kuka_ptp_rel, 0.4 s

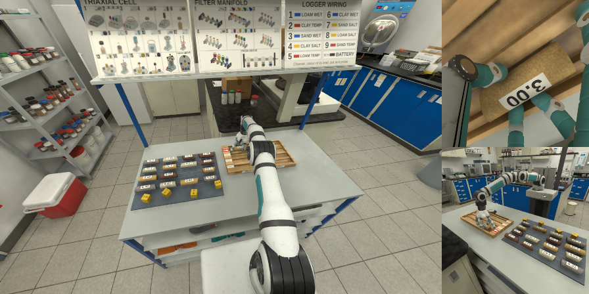R joints 11 73 37 1 67 -10, 809 -140 898, 7 0 -100, 100 -2 7, 37, tips 0 -27 147, 89 -29 145, 15 22 146, -15 22 146, -89 -29 145. Torso joints 711. Base. Camera 26 171 1664, 72 -14 -68, -18 -98 0

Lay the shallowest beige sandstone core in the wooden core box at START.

PTP_REL {A1 -0.11, A2 -1.73, A3 0.18, A4 -0.01, A5 1.79, A6 -0.86}
GRIP(46.4)
SET_thumb({thumb_x 0.0, thumb_y -6.1, thumb_z 0.2})
SET_index({index_x 2.3, index_y -0.1, index_z -1.1})
SET_middle({middle_x 3.2, middle_y 5.4, middle_z 0.7})
SET_ring({ring_x -2.9, ring_y 5.1, ring_z 0.6})
SET_little({little_x -2.0, little_y 0.1, little_z -0.9})
